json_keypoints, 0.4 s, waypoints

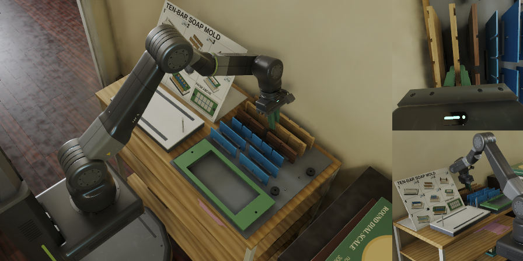R 674 -235 780, 0 -31 -95, -100 0 1, 12. Base. Camera -101 -710 1824, 41 47 -78, 75 -66 0
{"arm": {"points": [674.5, -197.0, 894.2, 689.9, -234.6, 780.2, 658.1, -234.7, 780.4]}, "base": [0.0, 0.0, 0.000]}

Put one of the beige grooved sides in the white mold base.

{"arm": {"points": [663.5, -193.6, 950.7, 672.9, -231.1, 836.7, 652.7, -231.2, 836.8]}}
